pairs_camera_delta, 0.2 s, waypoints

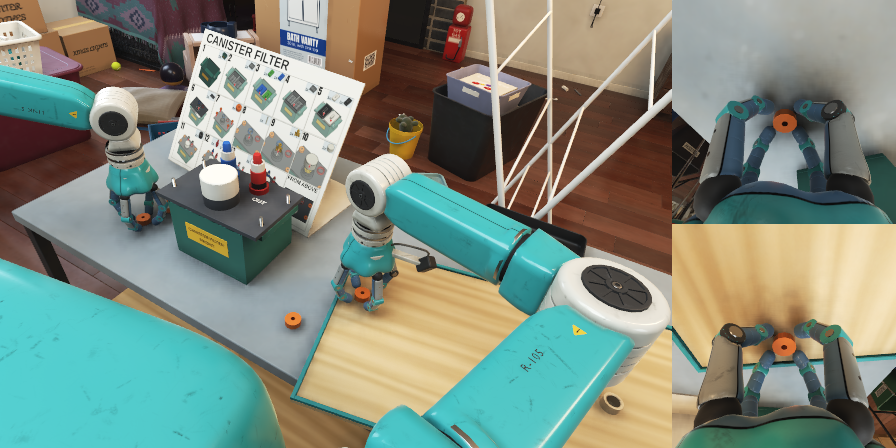R 43 112 725, -7 77 64, -93 18 -31, 35, tips 0 -24 123, 24 0 123, 0 24 123, -24 0 123. L -370 -12 849, -6 77 63, 11 -62 78, 34, tips 0 24 123, 23 0 123, 0 -23 123, -23 0 123. Base. Camera 566, 6 -77 -63

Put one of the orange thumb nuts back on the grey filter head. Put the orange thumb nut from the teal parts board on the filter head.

R: position x=+0 y=+0 z=+0 grip=-8 thumb thumb_x=+0 thumb_y=+4 thumb_z=+0 index index_x=-5 index_y=+0 index_z=+0 middle middle_x=+0 middle_y=-4 middle_z=+0 ring ring_x=+4 ring_y=+0 ring_z=+0 | L: position x=+0 y=+0 z=+0 grip=-9 thumb thumb_x=+0 thumb_y=-6 thumb_z=+0 index index_x=-4 index_y=+0 index_z=+0 middle middle_x=+0 middle_y=+5 middle_z=+0 ring ring_x=+5 ring_y=+0 ring_z=+0 | base forward=+0 left=+0 turn_left=+0.0
